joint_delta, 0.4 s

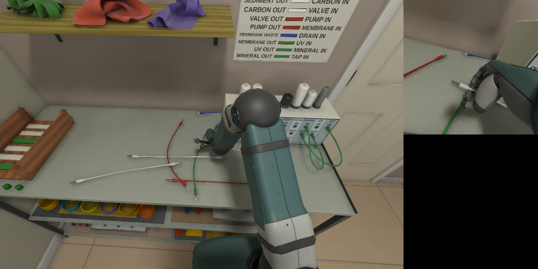R joints -15 45 114 -30 38, 629 192 824, 21 45 -87, 96 -25 11, 11, tips 17 29 106, 17 65 108, 6 43 74. Torso joints 609. Base. Head 2 48. Camera 18 176 1559, 67 2 -74, 4 -100 0

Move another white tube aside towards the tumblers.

R494542413601500501t500500501i500500500m500500500
